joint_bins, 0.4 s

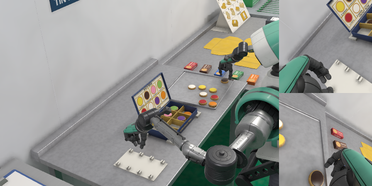R joints 95 100 -100 114 -123 52 -129, 443 -495 47, 0 0 -100, 91 -42 1, 35, tips 15 12 125, 15 81 126, 6 43 74, -10 40 66, -21 39 59. L joints 38 87 -28 112 88 -57 2, 486 359 130, 0 -1 -100, -93 36 -1, 14, tips 15 -32 124, 23 -62 126, 7 -61 125, -10 -40 66, -21 -39 59. Torso joints 252. Base. Camera -230 1365 1089, 49 -71 -50, -84 -53 -7

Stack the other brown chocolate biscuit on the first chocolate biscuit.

129 127 124 126 126 125 129 92 128 128 128 128 128 128 128 128 128 128 128 128 128 128 128 128 127 128 128 127 128 128 37 128 128 128 128 128 128 128 128 128 128 128 128 128 128 128 129 128 128 128
